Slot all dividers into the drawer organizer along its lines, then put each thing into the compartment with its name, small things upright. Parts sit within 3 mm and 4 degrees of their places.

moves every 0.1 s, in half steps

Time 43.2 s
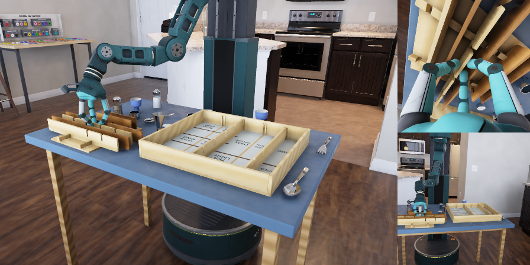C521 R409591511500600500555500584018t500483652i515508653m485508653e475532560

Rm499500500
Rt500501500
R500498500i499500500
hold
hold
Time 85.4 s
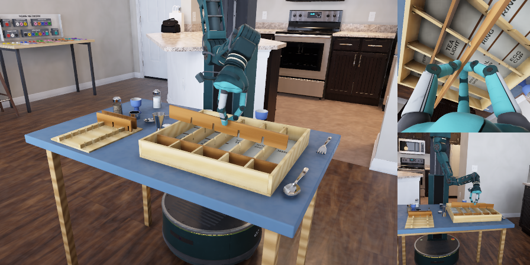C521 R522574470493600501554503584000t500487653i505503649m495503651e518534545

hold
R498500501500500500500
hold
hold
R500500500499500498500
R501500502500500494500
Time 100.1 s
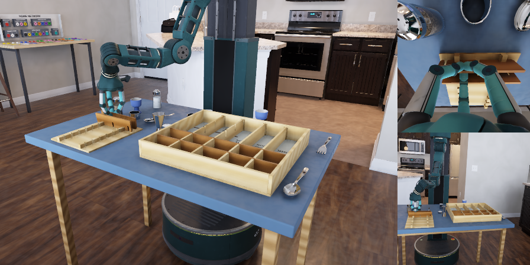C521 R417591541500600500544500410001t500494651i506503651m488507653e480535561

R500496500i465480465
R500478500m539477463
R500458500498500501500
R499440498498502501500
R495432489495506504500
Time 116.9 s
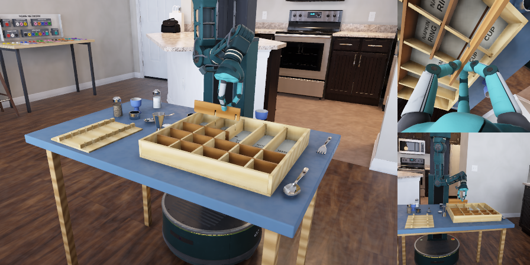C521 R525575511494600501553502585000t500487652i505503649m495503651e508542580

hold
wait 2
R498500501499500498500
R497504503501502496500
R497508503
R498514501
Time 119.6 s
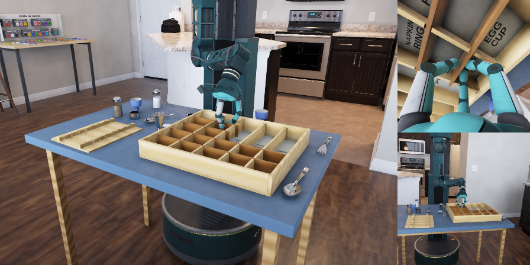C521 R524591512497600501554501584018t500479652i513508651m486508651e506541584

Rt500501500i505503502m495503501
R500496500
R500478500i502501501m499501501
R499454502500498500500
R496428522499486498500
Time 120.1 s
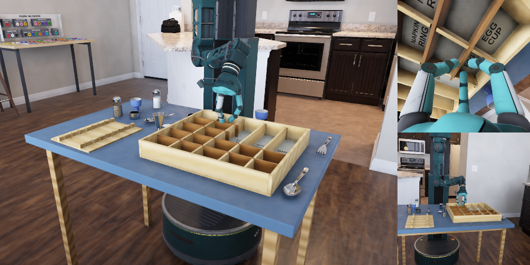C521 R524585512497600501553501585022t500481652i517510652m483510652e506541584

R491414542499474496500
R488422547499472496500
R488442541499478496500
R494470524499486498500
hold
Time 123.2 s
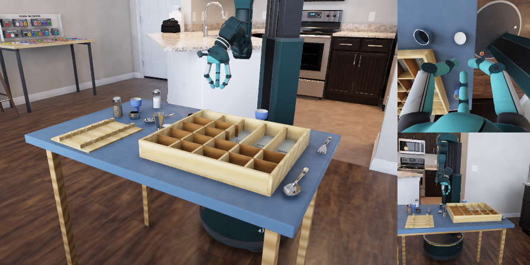C521 R522570572499600500591501542022t500481652i517510652m483510652e555540635

B488501478
B494501489
R498500499500498500500 B498501500
B499501510
B498501521
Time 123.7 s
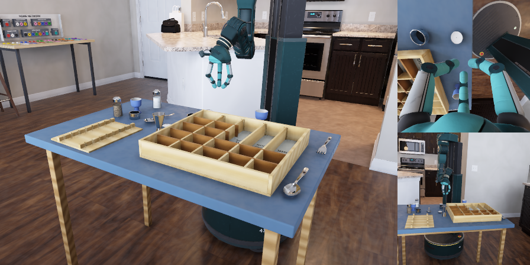C521 R524570572499600500591501542022t500481652i517510652m483510652e559540636

B496501532
B495501543
R502500499 B494500553
B494500561
B493500567
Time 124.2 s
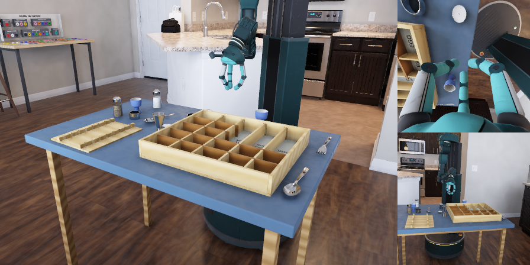C521 R537570565499600500582501557022t500481652i517510652m483510652e560540634

B492500573
R502500499 B491500578
B490500582
B490500584
B490500586
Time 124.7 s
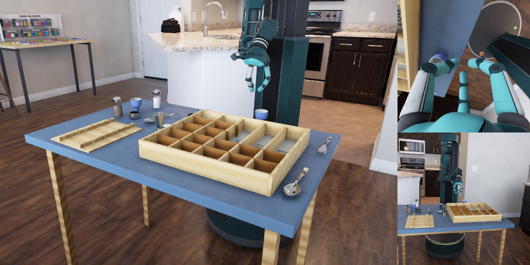C521 R561570558499600500562501578022t500481652i517510652m483510652e563540631

B491500585
B491500582
B491500578
B492500572
B493500566
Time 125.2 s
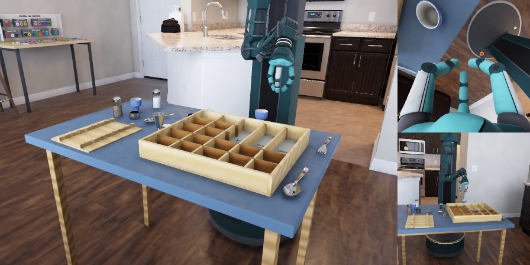C521 R584570558499600500538501592022t500481652i517510652m483510652e566540629

B493500558
B494500549
B495501539
B496501529
R498500499 B497501518
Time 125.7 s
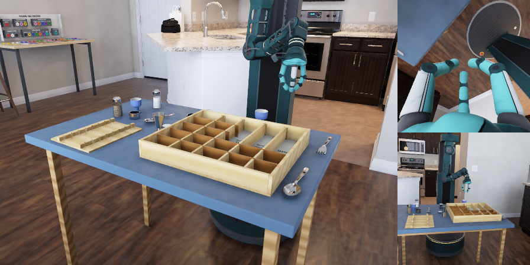C521 R597570561499600499524501597022t500481652i517510652m483510652e568540628

hold
hold
hold
R483506484500508500500t500496500i503502500m497501500 B500500500
R465510464501518502500t500491500i508504500m493504500
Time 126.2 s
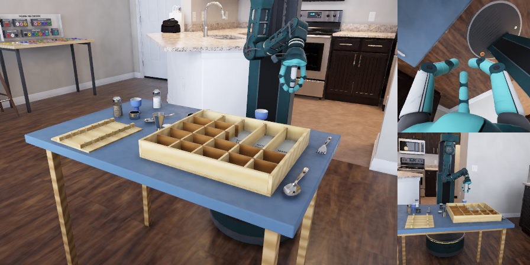C521 R595571559499600500527500596026t500479652i518510652m482510652e569541628

R444514447501528502500t500486500i512507500m488507500
R426518435501536502500t500484500i515508500m485508500
R412520431500538500500t500488500i512507500m488507500
R410518429498538501500t500493500i507504500
R412516435498536501500
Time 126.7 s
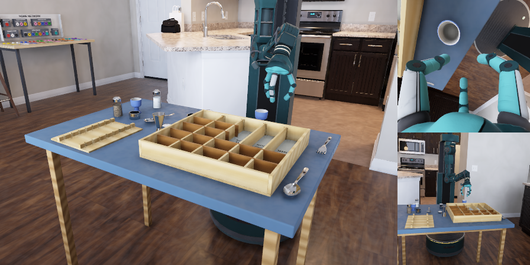C521 R574575541499600501556500583063t500460652i534520653m466520652e576541618

R423518445498530501500
R444522462498522501500
R466524476498514501500
R487516489
hold
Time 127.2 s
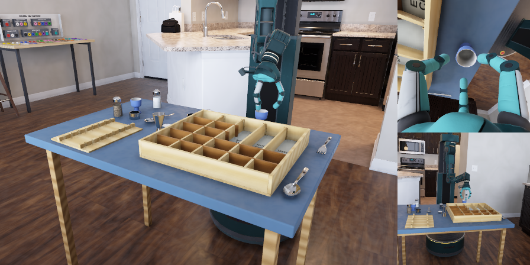C521 R564580534500600500567500574064t500460652i535520653m465520652e576541610

hold
hold
R493518506
R489534513
R493540512502500499500
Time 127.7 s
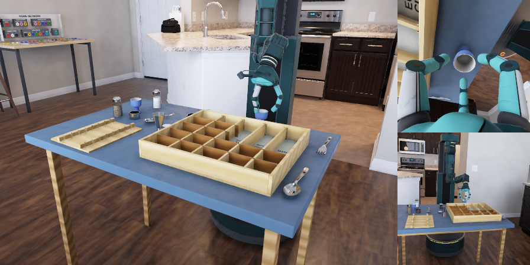C521 R563585536500600500567500574064t500460652i535520653m465520652e576541613

R497534505
R500520500
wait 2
R500500500
Rt500503500i497498500m502499500
Rt500505500i495497500m504498500
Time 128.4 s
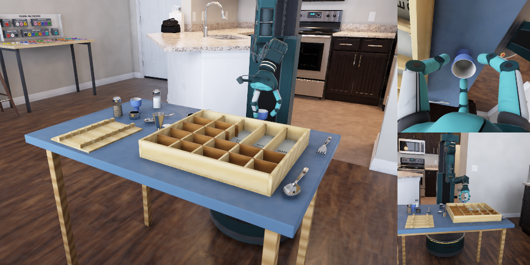C521 R563588536500600500567500574063t500460652i534520653m465520652e576541614

hold
Rt500505500i495497500m504498500
Rt500505500i496497500m504498500
Rt500505500i496497500m504498500
Rt500505500i495497500m504498500
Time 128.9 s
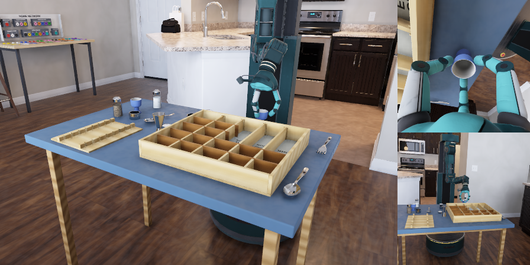C521 R562589536500600501567500574048t500468652i527516653m471517652e576541614

Rt500499500i499500500m504498500
Rm504498500
Rt500504499i495497498m503498499
Rt500509498i489494496m508495497
Rt500513496i484491494m513493495
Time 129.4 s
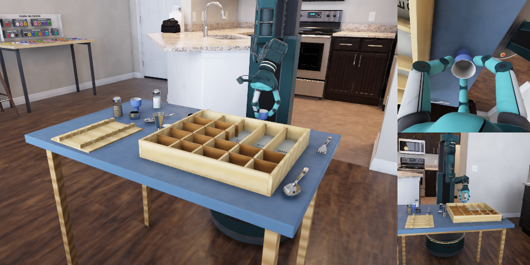C521 R563589536500600501567500574043t500470652i526515652m474515652e576541614

R500496500m513492494
R500480500
R495460497
R472444481m512493495
R447436465
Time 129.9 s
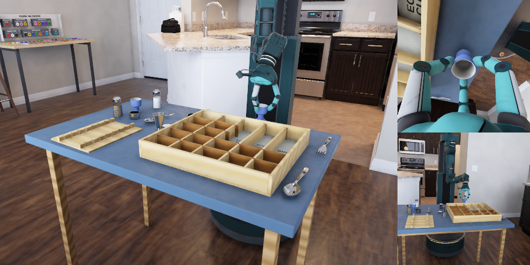C521 R560581534500600500567500574042t500471652i525515652m475515652e576541611

R422436449
R404442439
R400460436500498500500
R404482439
R428502456
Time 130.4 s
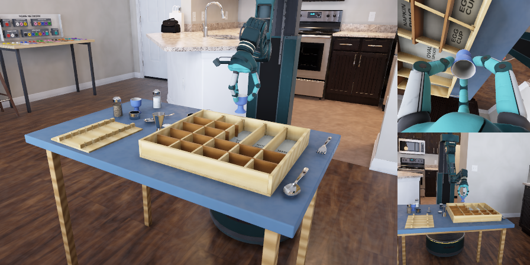C521 R537569519501600501566499575042t500471652i525515652m475515652e567537590

R455512473
R480512489
hold
R502500499498498501500
R502500499
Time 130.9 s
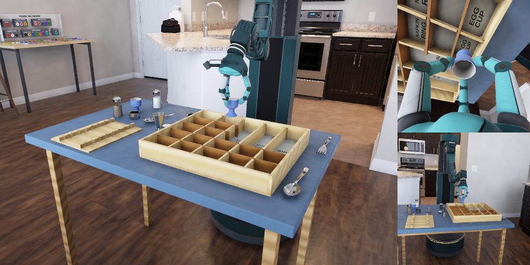C521 R531571516500600500566500575042t500471652i525515652m475515652e564535587

hold
R501502502
R496512509501502502500i485493494
R490526515501504502500i485493494m512494496
R491542513i485493494
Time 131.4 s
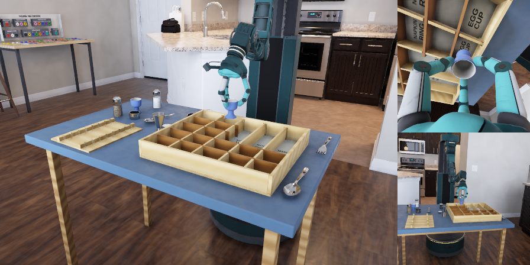C521 R530574517500600500567500574042t500471652i525515652m475515652e565536589

R497552505i485493494
R500550500i485493494m512494495
R500538500i485493494m512494495
R500528500i485493494m512494495
R500522500i485493494m512494495
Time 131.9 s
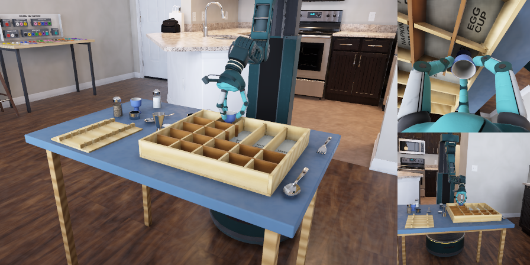C521 R529585518500600500567500574042t500471652i525515652m475515652e566537591

R500512500i485493494
Ri484493494
Ri484493494m512494496
Ri484493494m512494496
Rt500508497i488495496m509495497
Rt500503499i496498499m503498499
Rt500499500i501500500m499500500
Rt500499500i501501500
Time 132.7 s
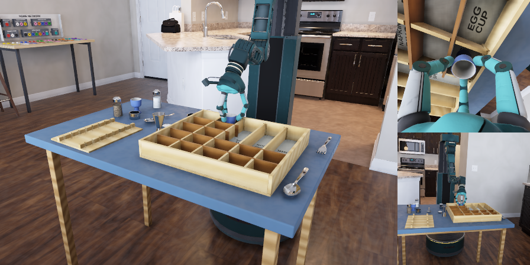C521 R529587518500600500567500574045t500470652i527515653m473515652e566537591

Rt500498500i501501500m499501500
Rt500497500i502501500m498501500
Rt500494500i505503500m495503500
Rt500493500
Rt500492501
